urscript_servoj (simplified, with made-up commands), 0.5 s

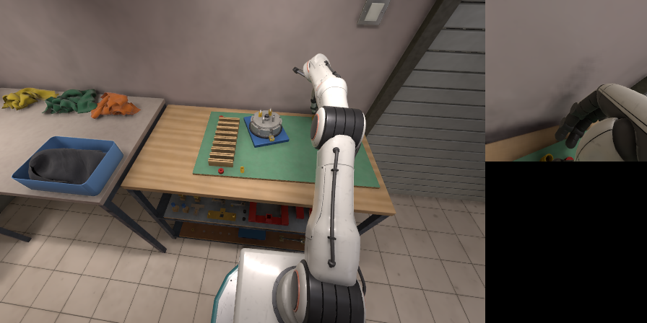R joints 4 56 47 -51 62 43, 891 -147 852, 2 -3 -100, 66 -75 3, 26, tips 21 43 177, 34 90 178, 9 90 178, -14 57 93, -30 55 84. Torso joints 406. Base. Head 5 52. Camera 18 163 1466, 62 6 -78, 9 -100 0
servoj([0.0742, 0.9732, 0.8217, -0.8833, 1.0778, 0.7499])
rq_move(206)
set_thumb([0.021, 0.043, 0.177])
set_index([0.034, 0.090, 0.178])
set_middle([0.009, 0.090, 0.178])
set_ring([-0.014, 0.057, 0.093])
set_little([-0.030, 0.055, 0.084])
set_torso([0.406])
set_base([0.000, 0.000, 0.0000])
set_head([0.0926, 0.9001])

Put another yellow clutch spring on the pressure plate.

servoj([0.0754, 0.9900, 0.8374, -0.8762, 1.0460, 0.7775])
rq_move(207)
set_little([-0.030, 0.055, 0.083])
